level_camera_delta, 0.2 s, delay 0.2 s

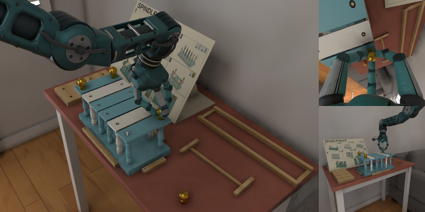R 12 599 740, 28 96 -5, 95 -28 -14, 22, tips 0 -20 152, 17 10 152, -16 9 152. Base. Camera 763, 1 62 78, 100 -1 0

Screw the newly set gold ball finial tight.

R499499502501567499486t500510495i488493493m513492493
